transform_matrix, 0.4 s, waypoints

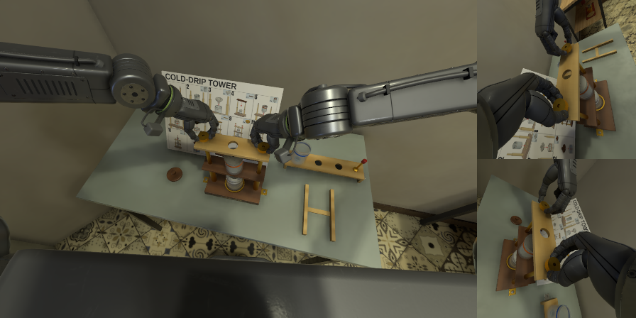R 402 -46 284, -1 -1 -100, 72 69 -1, 20, tips 10 24 104, 20 57 105, 5 57 105, -8 33 50, -18 33 45. L 429 110 284, -1 2 -100, -42 91 2, 20, tips 15 -24 104, 20 -56 105, 5 -57 105, -8 -33 50, -18 -33 45. Base. Head 3 59. Camera 122 2 681, 52 3 -85, 5 -100 0
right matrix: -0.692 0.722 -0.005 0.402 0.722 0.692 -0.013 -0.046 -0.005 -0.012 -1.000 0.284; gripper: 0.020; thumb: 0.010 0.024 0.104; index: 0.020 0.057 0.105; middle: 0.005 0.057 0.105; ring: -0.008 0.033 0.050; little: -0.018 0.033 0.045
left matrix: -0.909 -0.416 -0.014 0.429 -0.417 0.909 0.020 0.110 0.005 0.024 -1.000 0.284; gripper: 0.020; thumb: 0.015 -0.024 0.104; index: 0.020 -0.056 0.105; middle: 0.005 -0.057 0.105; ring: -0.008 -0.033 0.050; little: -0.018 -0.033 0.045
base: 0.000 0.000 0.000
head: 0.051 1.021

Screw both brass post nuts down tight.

right matrix: 0.119 0.993 -0.001 0.403 0.993 -0.119 -0.001 -0.044 -0.001 0.000 -1.000 0.284; gripper: 0.006; thumb: 0.016 0.039 0.100; index: 0.018 0.047 0.103; middle: 0.005 0.049 0.102; ring: -0.008 0.034 0.049; little: -0.018 0.034 0.044
left matrix: -0.904 0.427 -0.004 0.430 0.427 0.904 0.007 0.110 0.006 0.005 -1.000 0.285; gripper: 0.005; thumb: 0.012 -0.039 0.099; index: 0.019 -0.048 0.103; middle: 0.005 -0.047 0.101; ring: -0.009 -0.034 0.048; little: -0.018 -0.035 0.043
